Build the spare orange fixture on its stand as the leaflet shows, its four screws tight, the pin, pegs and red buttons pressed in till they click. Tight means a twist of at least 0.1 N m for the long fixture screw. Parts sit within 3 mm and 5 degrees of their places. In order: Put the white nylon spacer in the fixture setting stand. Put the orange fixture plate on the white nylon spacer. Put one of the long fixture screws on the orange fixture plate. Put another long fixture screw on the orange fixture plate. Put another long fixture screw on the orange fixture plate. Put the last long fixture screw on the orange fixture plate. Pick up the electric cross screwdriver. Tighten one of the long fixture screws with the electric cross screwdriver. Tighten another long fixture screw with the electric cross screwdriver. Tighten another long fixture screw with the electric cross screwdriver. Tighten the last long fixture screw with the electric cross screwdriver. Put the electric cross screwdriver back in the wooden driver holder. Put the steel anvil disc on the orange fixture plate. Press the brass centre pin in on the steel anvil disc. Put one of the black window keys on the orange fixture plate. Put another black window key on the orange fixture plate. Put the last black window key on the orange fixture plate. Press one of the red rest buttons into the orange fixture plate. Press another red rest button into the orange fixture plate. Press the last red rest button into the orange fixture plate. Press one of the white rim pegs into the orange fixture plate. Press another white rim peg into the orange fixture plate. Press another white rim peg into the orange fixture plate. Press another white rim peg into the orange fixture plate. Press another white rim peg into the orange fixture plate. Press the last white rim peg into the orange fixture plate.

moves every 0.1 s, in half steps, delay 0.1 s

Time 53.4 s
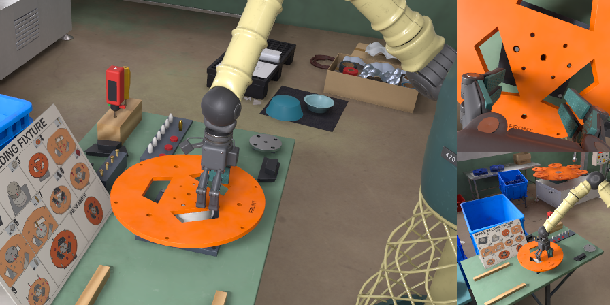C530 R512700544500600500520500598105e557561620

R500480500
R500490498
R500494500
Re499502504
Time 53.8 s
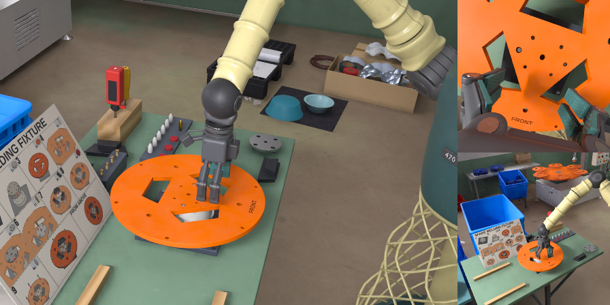C530 R512695544500600500520500598105e559558622

R502498500
hold
hold
R488498511500502502460
R473498524500502502460
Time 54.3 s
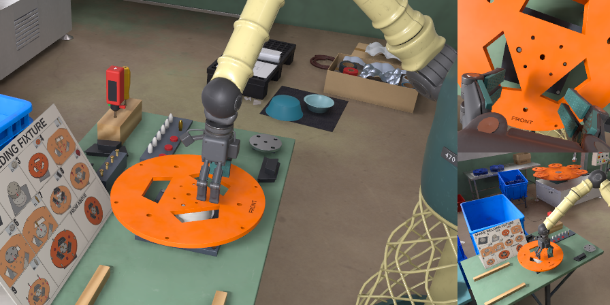C530 R512695544500600500520500598105e559558622

R448498544500504502460e489512533
R426498564501508504500e487516542
R409496580502512508500e487514544
R400496586502514510500e490514539
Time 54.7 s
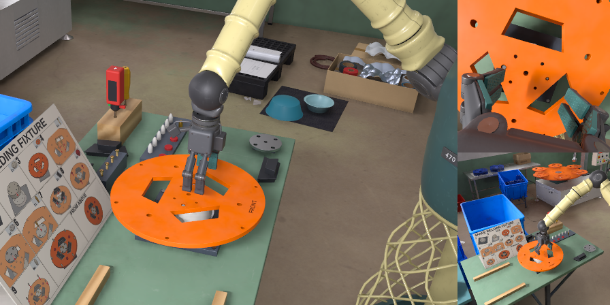C530 R502695553498600501524500597105e557561629

R399496588504516509460e490516531
R397496588505518511460e490516527
R399494588505518511470e488516521
R397496588505518511500e485520518
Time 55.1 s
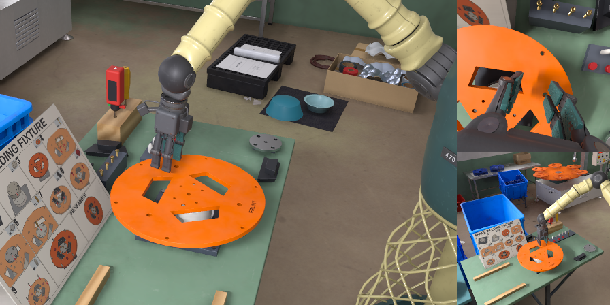C530 R479694572492600503536500593042e554565637

R397498588505516511500e483526516
R400498586507516511500e480530513
R411504577506514509500
R424510564504510507500
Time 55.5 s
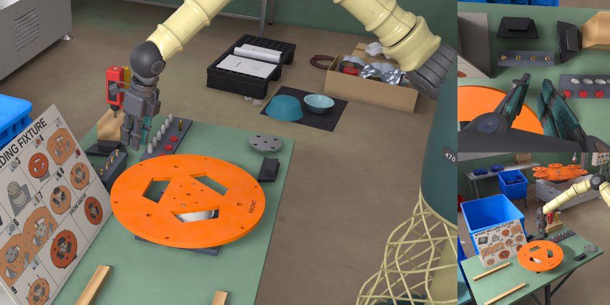C530 R459693590486599507546500589024e550571642

R443518547503506505500
R460524533503504503500
R479524517501502504500
R493520504501502504500e494512499
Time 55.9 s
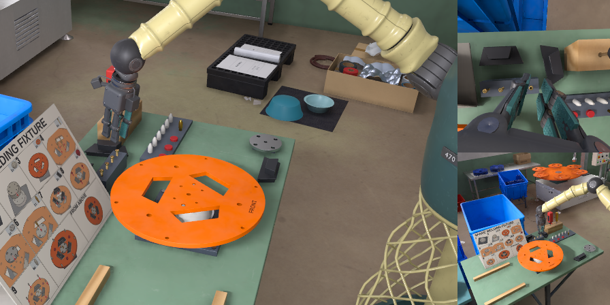C530 R444696603484598510552499586024e546578643

R500512500
R502506498
hold
hold
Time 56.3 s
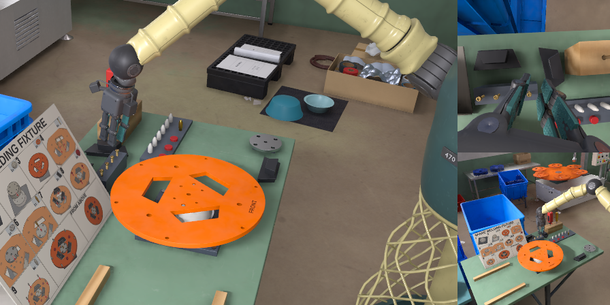C530 R442700604482598511553500585024e545580642

hold
hold
hold
hold
R502498498
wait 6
R502512498
R501524496
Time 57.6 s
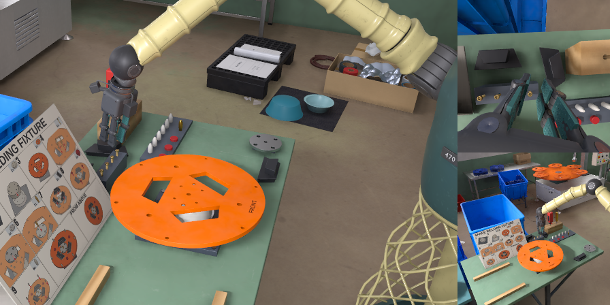C530 R442701604482598511553500585024e545580642

R500528498
R500522498
R502512500
hold
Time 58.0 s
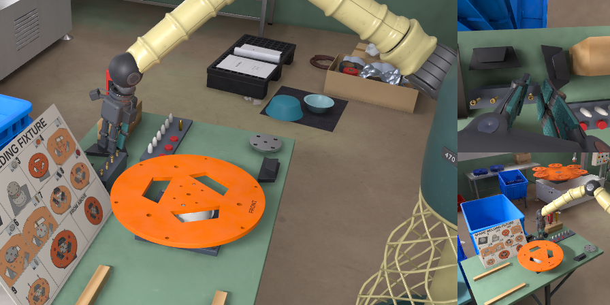C530 R442706604482598511553500585024e543583641

hold
R502498500500500500476
hold
hold
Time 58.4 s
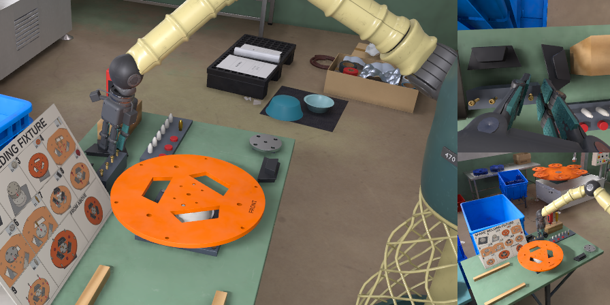C530 R442707604482598511553500585019e543583641

hold
R500496498
R500486498
R502472498
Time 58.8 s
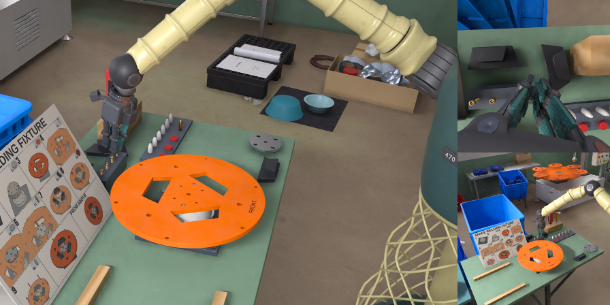C530 R442706604482598511553500585010e543583641

R502448500e513478513
R502428500e518472518
R502426500
R507438492
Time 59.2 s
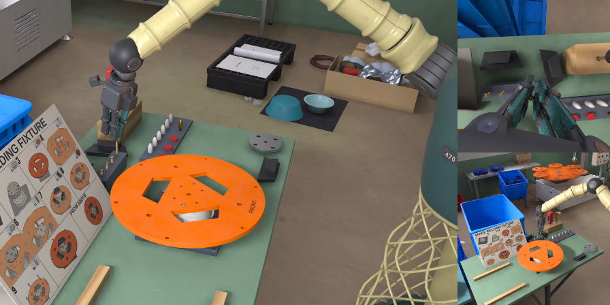C530 R442694603482598511553500585010e546578643

R531448456
R561456415e531448462
R579464392e532448450
R584470387e531452444
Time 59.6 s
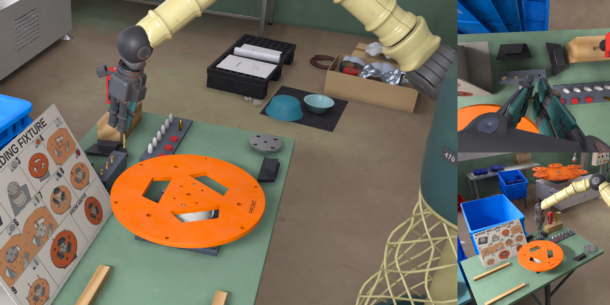C530 R451683591482598511553500585010e551569639

R582478390e530458440
R580480390e531462438
R580480390e531466436
R577482393e529470438
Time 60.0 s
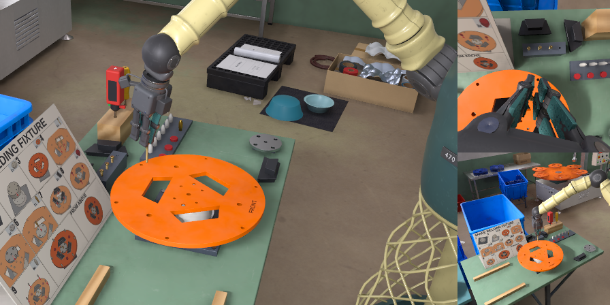C530 R467679570482598511553500585010e559559626

R569490405e524478441
R556500422e520486451
R541508444
R529516463
